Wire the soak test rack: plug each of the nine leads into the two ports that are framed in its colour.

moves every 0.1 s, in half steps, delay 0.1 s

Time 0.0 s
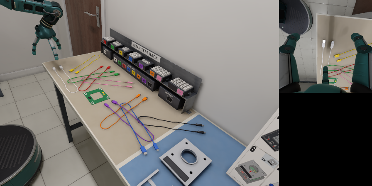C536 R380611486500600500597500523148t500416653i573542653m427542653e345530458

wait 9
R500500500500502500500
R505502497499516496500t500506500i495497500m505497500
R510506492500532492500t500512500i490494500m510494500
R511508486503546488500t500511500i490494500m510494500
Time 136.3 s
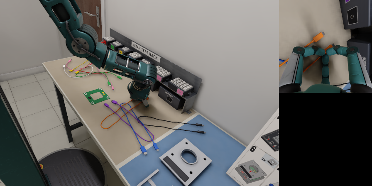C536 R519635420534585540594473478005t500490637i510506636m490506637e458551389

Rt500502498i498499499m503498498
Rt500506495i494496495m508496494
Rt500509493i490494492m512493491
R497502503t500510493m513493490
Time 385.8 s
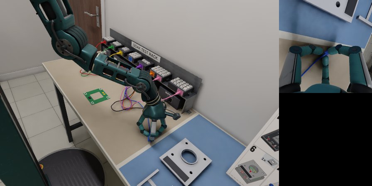C536 R524635360498592460410481461016t500484637i514508636m486508637e450551383

R499506501493506502500t500505500i496498500
R499506501492508503500t500505500i496498500
R497506503493510502500t500505500i496498500m500500499
R497506503494510500500t500500499i496498500
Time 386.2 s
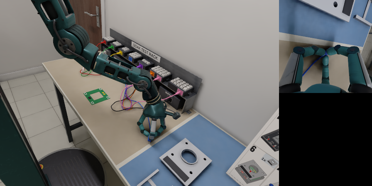C536 R524635360495589455409478466009t500490637i511506636m486508637e451550384

R494508503496508502500t500499499i496498500
R494508503499506501500i496497500
hold
R494508503500502500500i496498500
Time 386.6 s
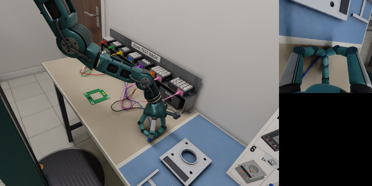C536 R523635360493588453407477471008t500490636i509505636m485509637e453550385

Rt500501500i499499499m501500500
Rt500504497i495497496m504497497
R499498501t500507495i492495493m508495495
R499490501t500508495i492495493m508495495
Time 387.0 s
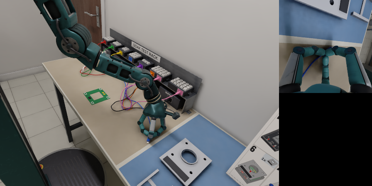C536 R523635361492588453407477472005t500490636i506504636m487507635e453550385

R500480500t500506496i493496495m506496497
R500476500t500504498i496498497m503498499
R500478500t500504498i495497496m502499499
R500484500t500501501i499500501m499501503
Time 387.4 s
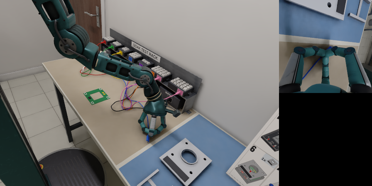C536 R523632361492588453407477472000t500492635i505503635m491505633e450551385

Rt500504501i499499501m501499503
hold
Rt500499500i502501500m501499501
R500502500501502499500t500492499i507504499m496502500
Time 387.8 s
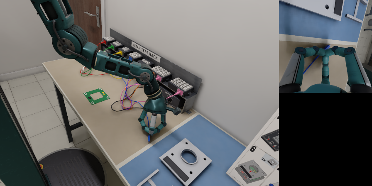C536 R523630361492588453407477472000t500492638i506504637m491505637e449551385

R496504502504506498500t500491499i508504499m494503500
R493506502506508500500t500494499
R493508502508510500500
R494510503510512498500
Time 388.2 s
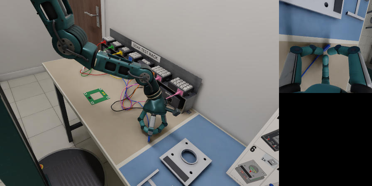C536 R522630361491589455406478475015t500484637i513508636m487508637e449551385

R494510503508512497500
R493510502507510498500
R493508502507510498500
R496504502
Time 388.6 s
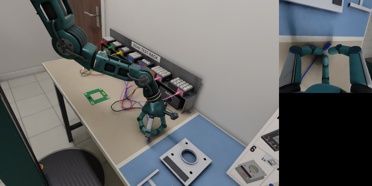C536 R521633362489592462404481482016t500484636i514508637m486508637e449551384

R497502500503502500500
hold
hold
hold
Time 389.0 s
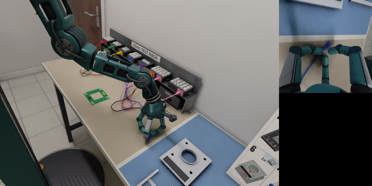C536 R520633362488593465403481484016t500484636i514508637m486508637e449551384

hold
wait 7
R501502501503512500500
R503506500506522497500
R503508497506518497500
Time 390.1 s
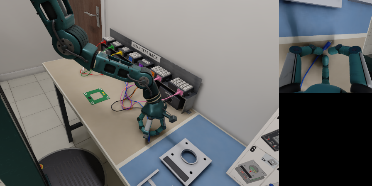C536 R520634362486593467402482489016t500484636i514508637m486508637e450551384

R498508496503510500500
R500504497
hold
R503500500
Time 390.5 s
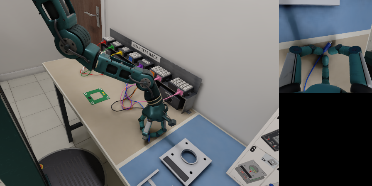C536 R520635361485594470402483495016t500484636i514508637m486508637e452550384

R504500501499498499500
R506498503499490499500
R506496503500484500500
R506496500500484500500
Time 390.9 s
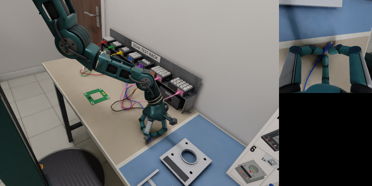C536 R521635362487594468402483491016t500484636i514508637m486508637e452550384

R504496498500486500500
R504498498500486500500
R506502500500486500500
R507504498500484500500
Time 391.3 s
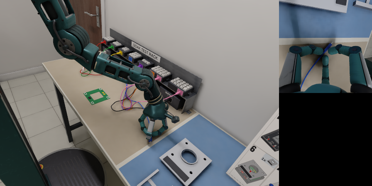C536 R523634362490594467403483480016t500484636i514508637m486508637e451550383

R508504500500482500500
R506504500500482500500
R504506498500484500500
R501504499500488500500
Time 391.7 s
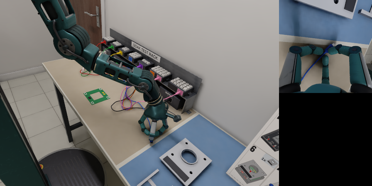C536 R524635361495594466407483468016t500484636i514508637m486508637e451550383

R501502499500492500500
R499502499493496502500
R499500499483500503500
R500500500480500503500t500499500
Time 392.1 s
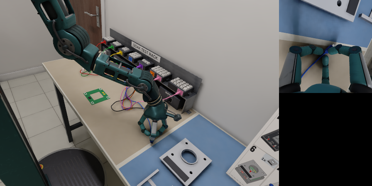C536 R524635361496592462409481464016t500484636i514508637m486508636e451550383

R500500500484500502500
R500500500492500500500
hold
hold
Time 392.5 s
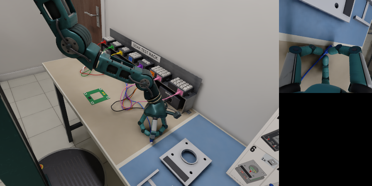C536 R524635361495588454409477466016t500483636i514508637m486508636e453550385

R499500499497496500500m499501501
R499500499494492500500
R499500499494492500500
R499502499497494500500
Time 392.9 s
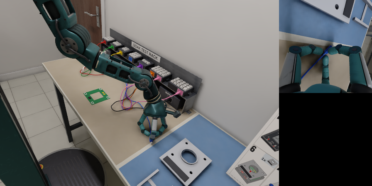C536 R524635361496587451410476463017t500483636i514508637m486508636e452550385

hold
R499504499500498500500
hold
hold
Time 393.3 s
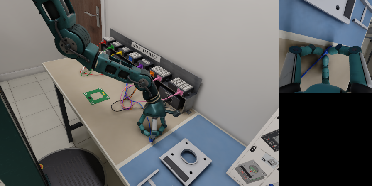C536 R524635361497587451411475461017t500483636i514508637m486508636e451550385

Rt500503500i497499500m502499500
R499506499t500505500i496497500m504498500
hold
Rt500504500i495497499m504498500
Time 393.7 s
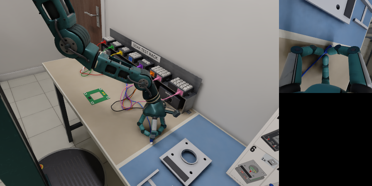C536 R524635361497587451411475461011t500487636i512507637m488507636e451550385

Rt500504500i495497500m504498500
Rt500504500m504498500
Rt500499500i496498500m504498500
Rt500501498i498499498m502499498
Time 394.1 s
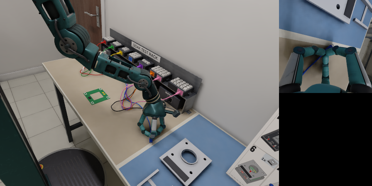C536 R524635361497587451411475461004t500490637i507504637m490506637e451550385

Rt500505496i494497495m506496494
Rt500508495i491495493m509495492
R501496499m510494492
R501486499i492495494
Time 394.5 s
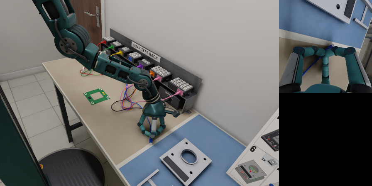C536 R524635361497587451411475461001t500490636i505503634m491505636e451550385

R501480499i493496495m509495494
R499476499t500506496i495497496m507496495
R499480499
R500484500
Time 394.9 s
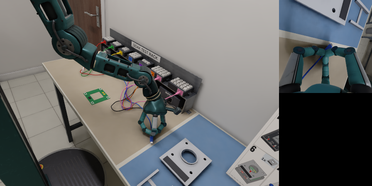C536 R524631360497587451411475461000t500490636i505503635m491505636e449551385

hold
hold
R500500500
hold
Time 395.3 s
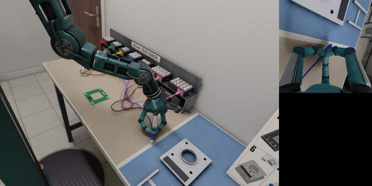C536 R524629360497587451411475461000t500490636i505503635m491505636e448551385

R497496503500498500500
R486484512497482500500
R474466525496464499500
R460450536496448499500m507496494
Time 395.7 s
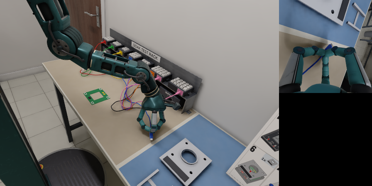C536 R522627362502586450415475453000t500490636i505503635m491505636e445552385

R451440548496436499500t500507496i493496495m508495494
R447442560497432500500t500508495i492495494m509495493
R448448575497432500500m510494492
R451456583499432501500
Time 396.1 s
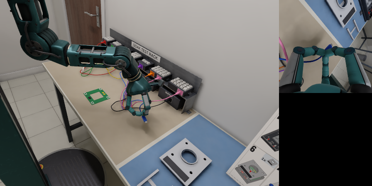C536 R512614374526585454445474421000t500491636i505503635m491505636e425555386

R451460586499434501500
R451464589500436500500
R451468592501436501500
R454476594501440501500
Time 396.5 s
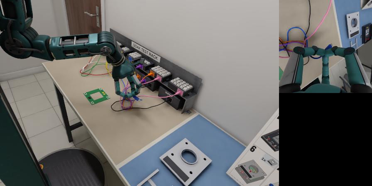C536 R502606393545584471489473404000t500491636i505503635m491505636e410554385

R458484598501442501500
R461490601501444501500
R461494601500446503500
R462496603500446503500
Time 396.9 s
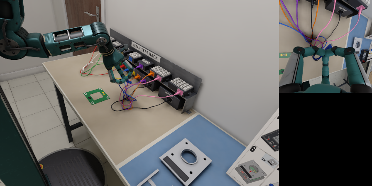C536 R493602415553585492530473408000t500491636i505503635m491505636e406553380

R465496603501446501500
R470500604501448501500
R475506607501452501500
R482510608501456501500
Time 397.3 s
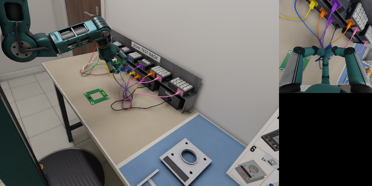C536 R486602438552585513563473427000t500491636i505503635m491505636e412554379

R488512608501458501500
R492516606503462497500
R499522602505466489500
R510526587511474480500
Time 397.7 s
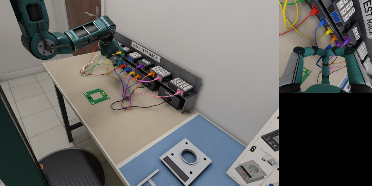C536 R484605461547583528581472448000t500491636i505503635m491505636e424555387

R520526569515484473500
R525518546512492479500
R526510528507496490500
R517504514t500507495i493496494m509495493
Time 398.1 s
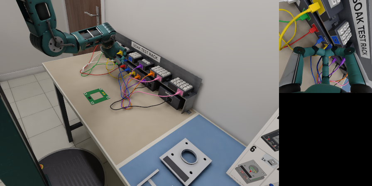C536 R488609475556573540581463455000t500491636i505503635m491505636e428555393

R507502504t500506497i494497496m507496495
hold
Rt500506496
R500500500501502499500
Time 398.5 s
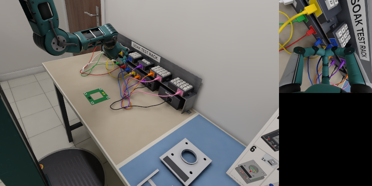C536 R489609477556572541581463455000t500491637i505503635m491505637e430554394

R503500500504500498500m508496494
R507500501507500501500
R510498504506500500500
R509498505
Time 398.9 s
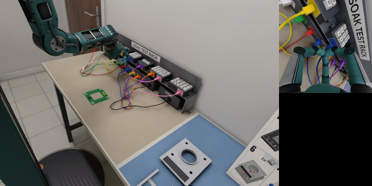C536 R490609477556571543581464453000t500491637i505503635m491505637e430554394

R506500506
R504500504
R503500503
Rt500507495i493496494m509495493
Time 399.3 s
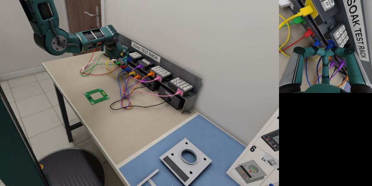C536 R491609477556570543581464453000t500491637i505503635m491505637e430554395

Rt500508495i492495494
Rt500509494i491495492m511494491
hold
R500500500i491495493
R497500497
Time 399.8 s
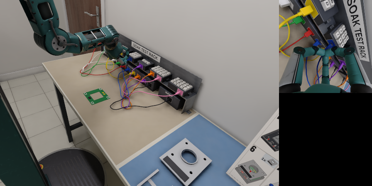C536 R491609477556570543581464453000t500491637i505503635m491505637e431554395

Rt500507495i492496494m509495493
Rt500506496i494496495m508496494
R499500501
R503500503
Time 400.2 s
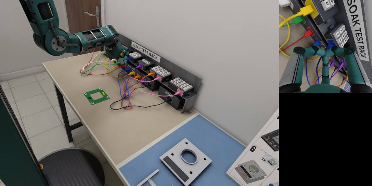C536 R491609477557570543581464453000t500491637i505503635m491505637e430554394

R509500508
R514498511
R517496514t500507495i493496494m509495493
R520496517t500508495i492495494m510494492
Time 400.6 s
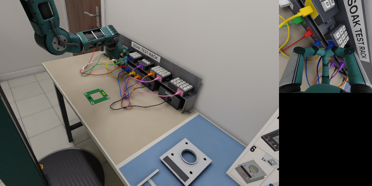C536 R492610478556571543581464453000t500491637i505503635m491505637e431554395

R523496517t500509494i491495493m511494491
R524496518
R524494518
R523496517
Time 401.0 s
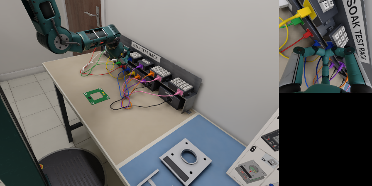C536 R493610479556571543581464454001t500490636i505503635m491505636e433554397

R516500510
R506500503
R500502497
R497502494
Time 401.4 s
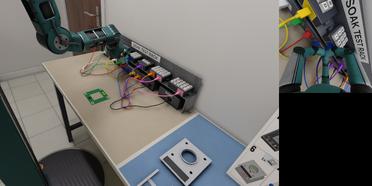C536 R493609479556571543581464453000t500490636i505503635m491505637e432554396

R497502494
hold
hold
R496502496t500507495i492496494m509495492
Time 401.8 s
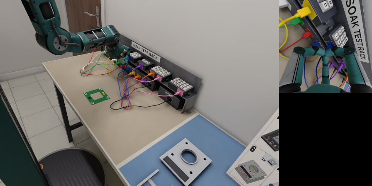C536 R493609479557570543581464453000t500491637i505503635m491505637e431554396

R494502494t500502497i499499497m503498495
R491502492t500495499i507504500m497502499
R486500489t500493500i509505501m494503500
R481494488t500492501m493504501
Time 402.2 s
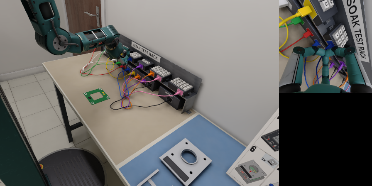C536 R492610478557570543581464453002t500490635i506504634m491505635e431554395

R478490485t500496501m496502501
R468478475t500499500
R461468468
R474476478
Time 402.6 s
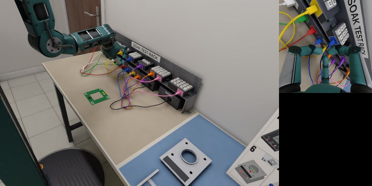C536 R487607474556570543581464453017t500483637i514508636m485508636e426555390

R490492493
hold
R501502501
hold
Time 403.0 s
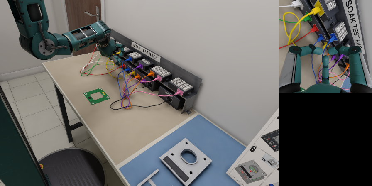C536 R483604471556570543581464453017t500483636i514508636m485508636e424555387

hold
R480492486496500502500
R458486471490500504500
R438486457486502506500
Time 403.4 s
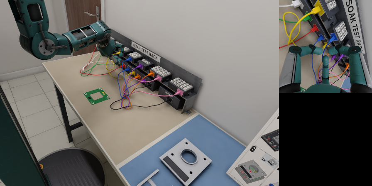C536 R482603470556571542581464453017t500483636i514508636m485509636e423555386

R427488449483502506500
R422494445480502506500
R424500446482502507500
R433502452483502506500
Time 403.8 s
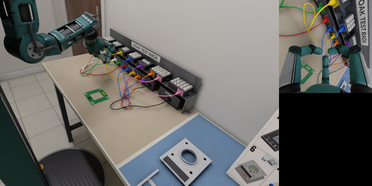C536 R467601460553578533582462457017t500483636i514508636m485509636e418554376

R443502459486502506500
R457502470490502504500
R470502479493500502500
R484502490496500502500
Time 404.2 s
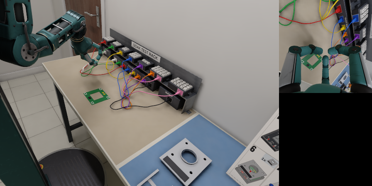C536 R454602450551583524583461460017t500483636i514508636m485509636e417553368

hold
hold
hold
R496496524
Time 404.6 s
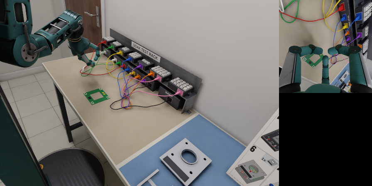C536 R452602449550584522583461460017t500483636i514508636m485509636e417553367

R490490551503500500500
R486486578506498500500
R484484592507498498500
R484484598508500500500
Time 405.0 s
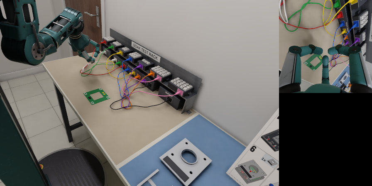C536 R450600459550583524583461460017t500483636i514508636m485509636e420554374

R484484598507500501500
R482482597507498501500
R482482597508498500500
R482482597
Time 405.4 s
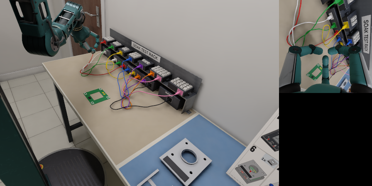C536 R446597480550582529583463458017t500483636i514508636m485509636e424555392

R482482597506498500500
R484484598508498500500
R481484598508498500500
R482482597508498500500
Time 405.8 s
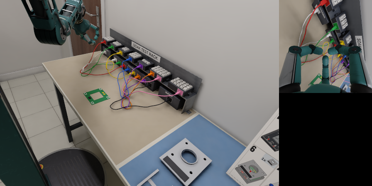C536 R443593502551580533583465457017t500483636i514508636m485509636e425552410

R482482594508498500500
R486484584507500501500
R487486571
R490490554504498501500
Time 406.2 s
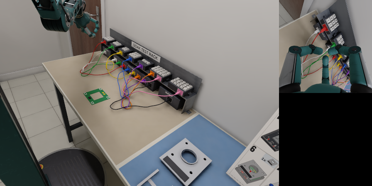C536 R439589522551578537583467456017t500483636i514508636m485509636e424545427

R492492537506498500500
R498496517
hold
R500500500
